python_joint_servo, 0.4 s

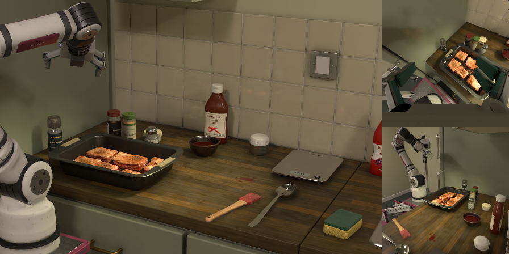R joints 4 -41 -25 121 33 81 116, 519 -14 357, 53 57 -63, 66 -74 -12, 120. Torso joints 323. Camera -805 -1067 754, 84 44 -32, 47 -88 1
arm.servo_j([0.075, -0.720, -0.430, 2.107, 0.571, 1.420, 2.019])
arm.gripper.move(0.120)
torso.move(0.323)

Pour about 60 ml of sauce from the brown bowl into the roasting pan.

arm.servo_j([0.103, -0.566, -0.450, 2.154, 0.587, 1.211, 1.963])
